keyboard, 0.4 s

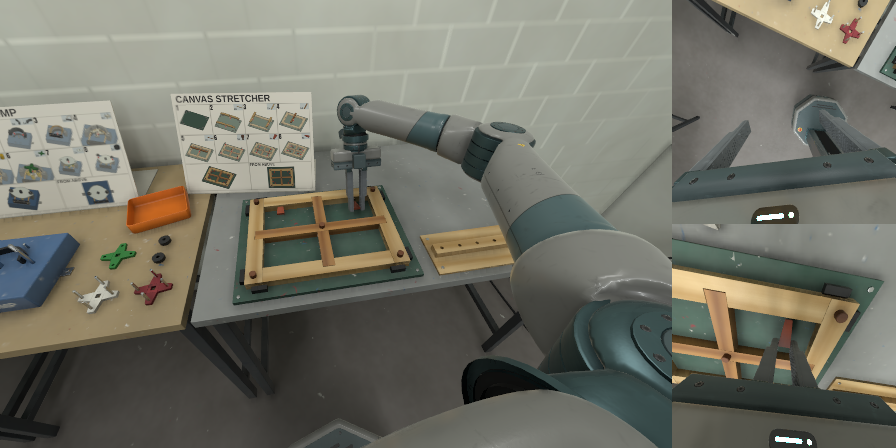R 61 530 584, 5 94 -33, 98 1 19, 21. L -513 264 -4, 1 100 0, 75 0 66, 128. Base. Head -25 46. Camera 566, 0 72 69, 100 0 0

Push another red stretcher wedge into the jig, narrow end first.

R> d2 f1 w1 k1 x3
